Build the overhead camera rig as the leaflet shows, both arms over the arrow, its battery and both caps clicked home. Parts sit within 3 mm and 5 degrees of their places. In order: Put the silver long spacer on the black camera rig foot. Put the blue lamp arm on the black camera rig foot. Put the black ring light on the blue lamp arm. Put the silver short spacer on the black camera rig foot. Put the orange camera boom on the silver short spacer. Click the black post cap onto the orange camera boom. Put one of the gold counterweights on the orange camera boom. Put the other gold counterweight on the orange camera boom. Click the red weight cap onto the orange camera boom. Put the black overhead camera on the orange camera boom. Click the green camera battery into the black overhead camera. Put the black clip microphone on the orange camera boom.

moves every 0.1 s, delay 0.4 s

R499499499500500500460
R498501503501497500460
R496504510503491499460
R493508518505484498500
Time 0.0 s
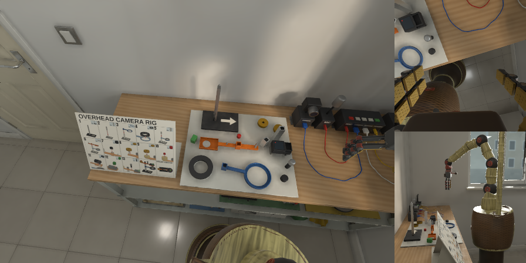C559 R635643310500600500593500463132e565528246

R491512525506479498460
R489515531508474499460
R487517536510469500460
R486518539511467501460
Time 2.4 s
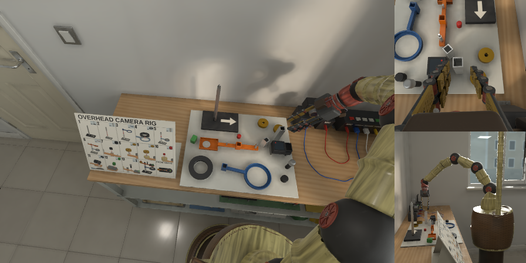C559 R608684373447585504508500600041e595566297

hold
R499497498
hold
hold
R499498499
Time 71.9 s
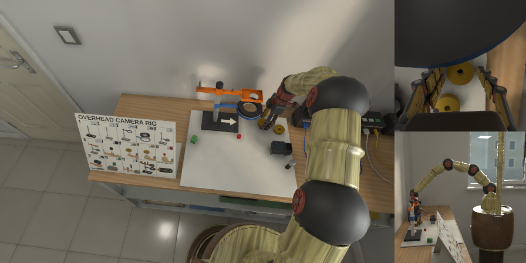C559 R589716397488599501511500599063e574580318

hold
R500492499
R500482499
R503467499500501500500
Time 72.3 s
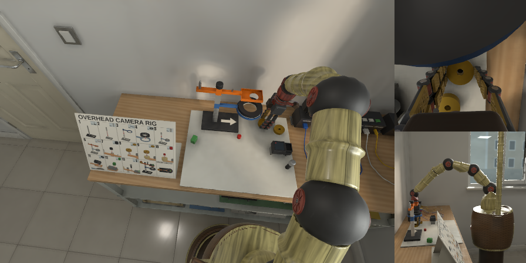C559 R589716397488599501511500599055e574579318

R506456498
R513449497500502500500
R523444497500504500500
R528440498500506501500
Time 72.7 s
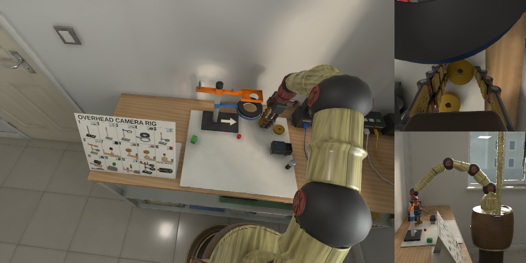C559 R589710397488599501512500599055e574576315

R528438498500506501500
R519436498500507500500
R506434498500508500500
R487438499500509500500
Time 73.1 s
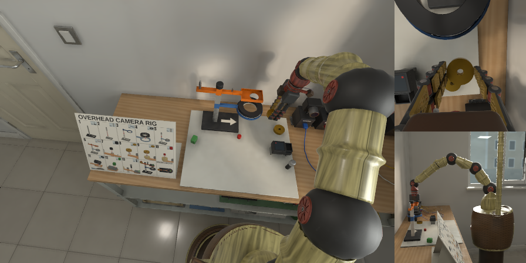C559 R597687397488599502517500598054e576565308

R468446501500509500500
R452457503499508500500
R443468503499507501500
R440476503500506501500
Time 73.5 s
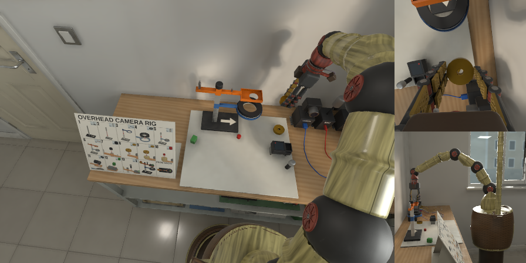C559 R600661397488599504529500596054e574555300

R439479503500506501500
R439480503500506501500
R438480503500505501500
R438480503500505502500
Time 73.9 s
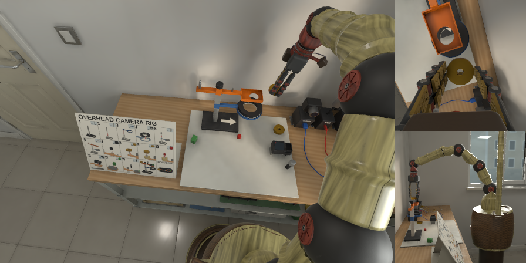C559 R577648398488599505539500592055e563548296

R438480503501506502500
R439480503501506501500
R439480502500505501500
R439481502500505501500
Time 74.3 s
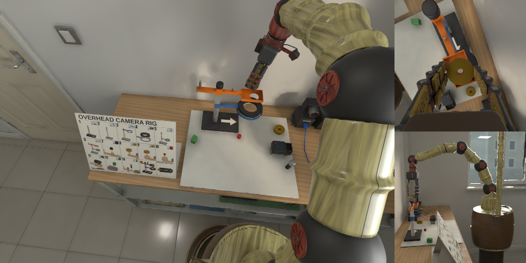C559 R551640400488599505547501589055e553545294

R441482503500506501500
R448488502500505501500
R456498502501504501500
R469508501501503501500
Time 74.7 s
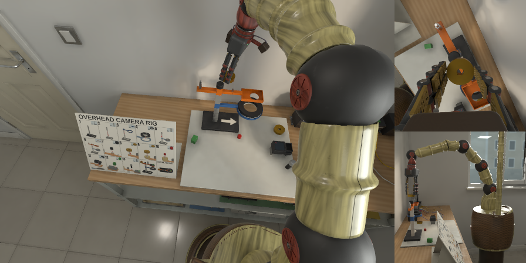C559 R524633402489599507554501584055e543544294

R484516500
R495515499
R500509498500500501500
hold
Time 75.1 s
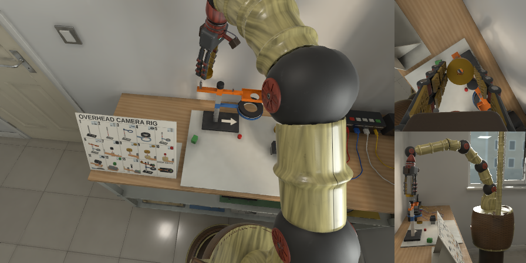C559 R507631404489599507559501581055e537546295

R501498498
hold
hold
R501500498
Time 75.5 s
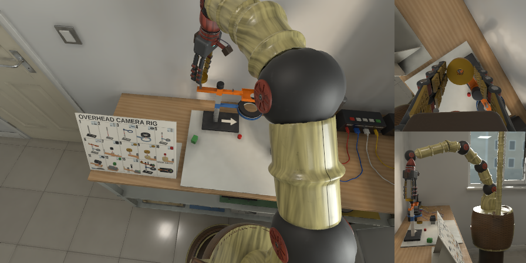C559 R504638404488599507560501580055e534548296

R501502498
R501503498
R501503498
R501505498
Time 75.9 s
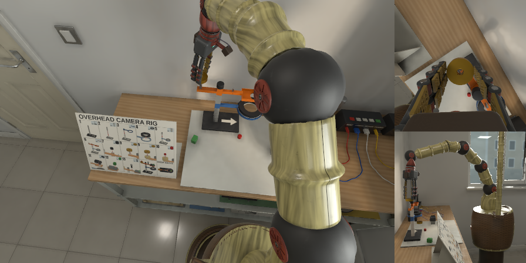C559 R504638404488599507560501580055e534548297

R501508498
R500510498
R500512498
R500513498
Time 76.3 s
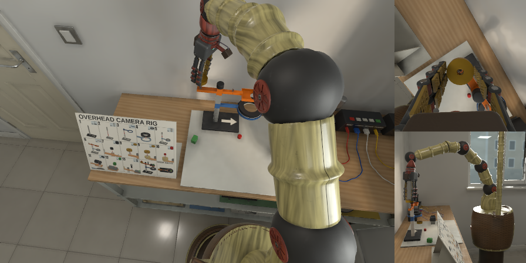C559 R504641404488599507560501580055e534549297

R500513498
R500510499500500498500
R500507499500500497500
R500504498500500497500
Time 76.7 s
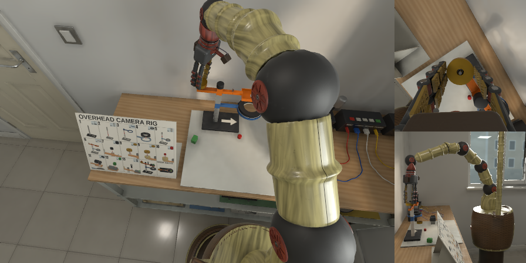C559 R503647404488599507560501580055e534550298

R500501498
R501499498
hold
hold
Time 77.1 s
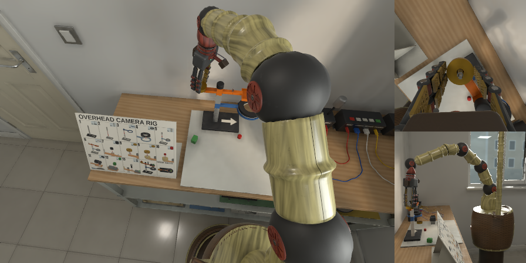C559 R503652404492599507560499580055e533552300

R501499498500500500518
hold
hold
hold
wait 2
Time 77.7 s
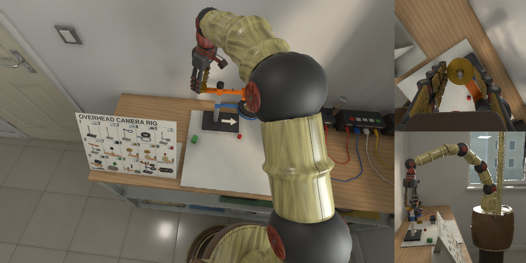C559 R503652404492599507560499580055e532552300

hold
hold
hold
hold
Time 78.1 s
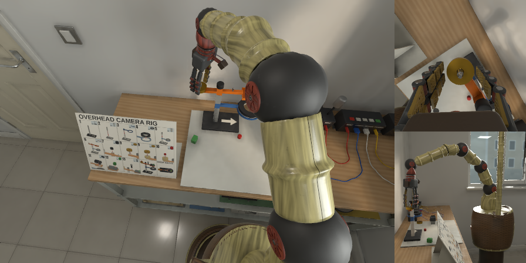C559 R503652404492599507560499580069e532552300

R502487498
R504475496
R514464490500501500500
R527465482500503499500
R542478476500505499500
R553495470499506499500
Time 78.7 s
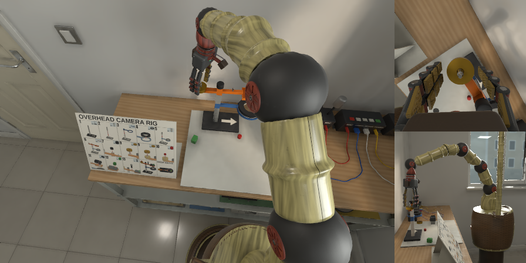C559 R503649404492599507560499580073e533550298

R557505468498506499500
R557506468498506499500
R557508469498507499500
R557509470498507499500
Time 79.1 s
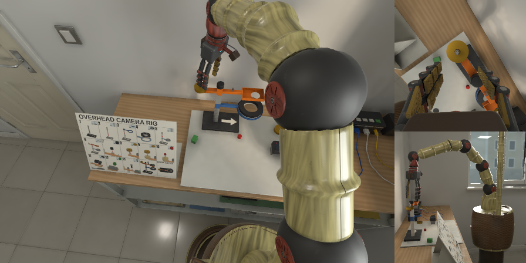C559 R517639396493599508564498577073e540542288

R558512472498507498500
R559516476498508498500
R558523482498508498500
R556529487498508498500
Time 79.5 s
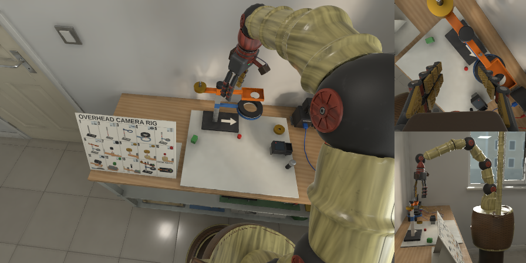C559 R541642384494600506571500570073e548537278

R554535494499508498500
R552539499499507498500
R548543506498507498500
R543546511498508498500
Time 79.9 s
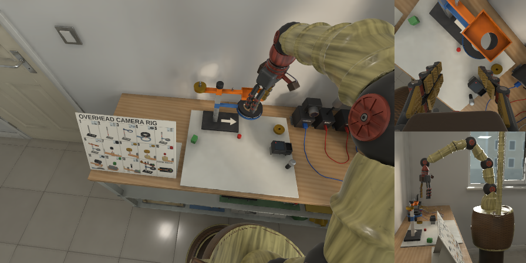C559 R565651375496600504578500562073e556537278

R539549516499507498500
R536549518500507499500
R534549519500507499500
R532546519500506498500
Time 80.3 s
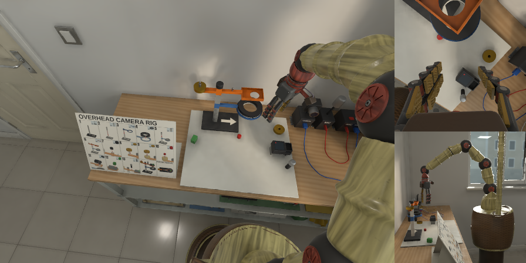C559 R586668376498600502585501553073e565546289

R526543515500504498500
R519538511500503499500
R511531507501502499500
R506524504501501499500
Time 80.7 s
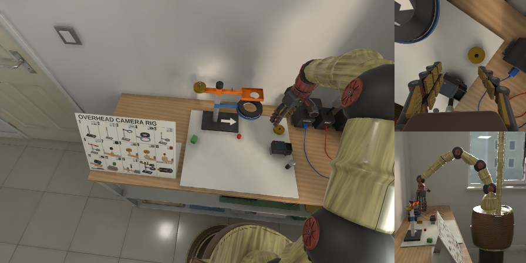C559 R601689383499600500590501544073e574561303

R502514501
R500507499
R500501499
hold
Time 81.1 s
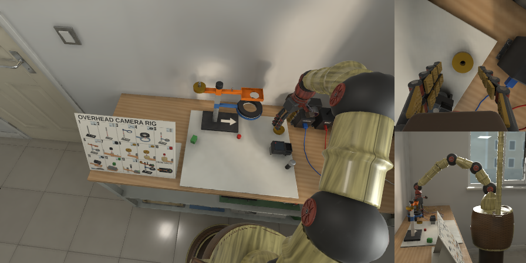C559 R608705387500600499592501540073e578571310

hold
hold
hold
R501506500501501500500
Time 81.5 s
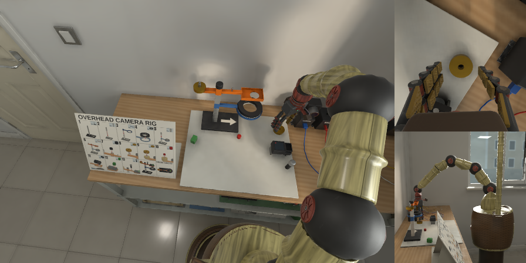C559 R608708388500600499592500540073e579572311

R501513500
R501517499
R501514499
R501509499
R500504498
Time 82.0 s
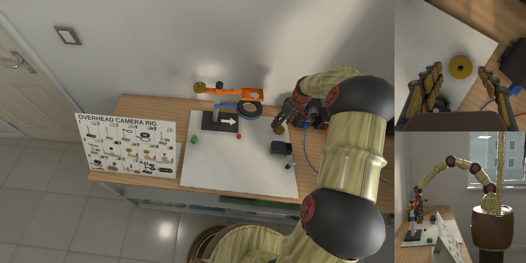C559 R608710388500600500592500539073e579573311

R500501498
hold
hold
R501498499500500500471
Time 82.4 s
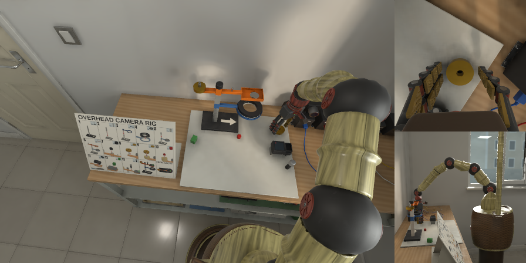C559 R608716388500600500592500539073e580577313

hold
hold
hold
hold
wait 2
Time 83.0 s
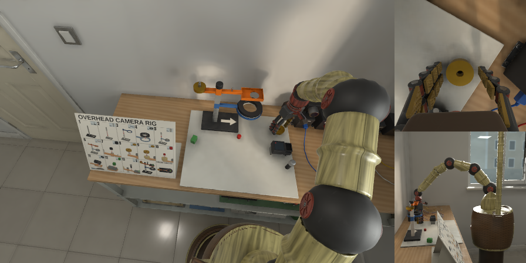C559 R608717388500600500592500539073e580577313

hold
hold
hold
R500497498
